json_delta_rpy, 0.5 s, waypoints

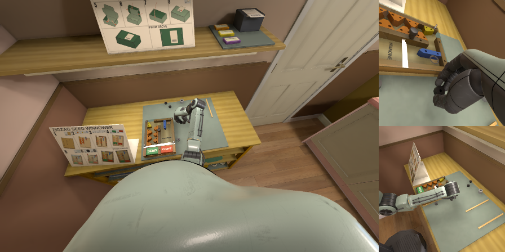R 650 -159 76, 1 0 -100, 73 68 0, 18, tips 19 38 148, 31 75 149, 8 75 150, -13 50 68. Base. Head -20 57. Camera 96 -24 876, 52 -19 -84, -34 -94 0

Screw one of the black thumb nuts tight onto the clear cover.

{"arm": {"position": {"x": -63.7, "y": 48.3, "z": 37.1}, "rotation": {"roll": 0.4, "pitch": 0.5, "yaw": -18.3}, "grip": 0.03, "thumb": {"thumb_x": 1.0, "thumb_y": 11.1, "thumb_z": -2.9}, "index": {"index_x": -1.0, "index_y": -6.0, "index_z": -1.0}, "middle": {"middle_x": 0.2, "middle_y": -6.1, "middle_z": -2.1}, "ring": {"ring_x": 0.0, "ring_y": 2.0, "ring_z": -1.0}}, "base": {"forward": -0.1, "left": 0.0, "turn_left": -0.1}}
